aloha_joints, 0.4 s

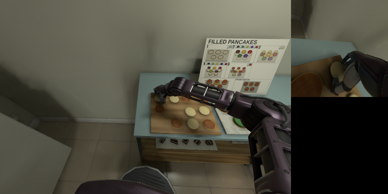R joints 78 24 -95 95 58 -49 35, 522 53 14, 0 0 -100, 69 72 0, 27, tips 13 12 91, 13 68 91, 5 37 56, -8 34 50, -18 33 46. Torso joints 641. Base. Camera 125 20 507, 61 18 -78, 28 -96 0
[1.360, 0.419, -1.656, 1.650, 1.005, -0.852, 0.611, 0.33, 0.013, 0.012, 0.091, 0.013, 0.068, 0.091, 0.005, 0.037, 0.056, -0.008, 0.034, 0.050, -0.018, 0.033, 0.046, 0.641, 0.000, 0.000, 0.000]

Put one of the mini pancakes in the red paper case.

[1.383, 0.424, -1.644, 1.667, 1.029, -0.874, 0.609, 0.14, 0.013, 0.016, 0.090, 0.014, 0.062, 0.090, 0.005, 0.038, 0.053, -0.008, 0.035, 0.048, -0.017, 0.034, 0.044, 0.641, 0.000, 0.000, 0.000]
